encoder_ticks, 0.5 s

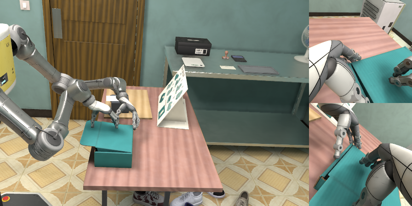R joints 43 17 -69 110 6 -97 79, 552 56 127, 6 0 -100, 100 6 6, 102, tips 9 -8 133, 25 109 136, 6 112 135, -12 113 132. L joints 26 25 -19 94 60 -69 32, 650 116 100, -29 -64 -71, -96 24 17, 104, tips 9 9 133, 25 -112 135, 7 -114 135, -12 -113 131. Torso joints 810. Base. Camera 666 -1244 922, 9 89 -45, 99 -6 8
2542,2237,1264,3304,2117,942,2950,102,9,-8,133,25,109,136,6,112,135,-12,113,132,2349,2328,1834,3118,2730,1266,2414,104,9,9,133,25,-112,135,7,-114,135,-12,-113,131,810,0,0,2048

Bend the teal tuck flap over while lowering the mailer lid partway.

2541,2238,1262,3303,2112,945,2952,100,10,-5,133,25,112,135,6,112,135,-12,113,132,2340,2323,1830,3109,2728,1278,2402,104,9,9,133,25,-112,135,7,-112,135,-12,-112,131,809,0,0,2048
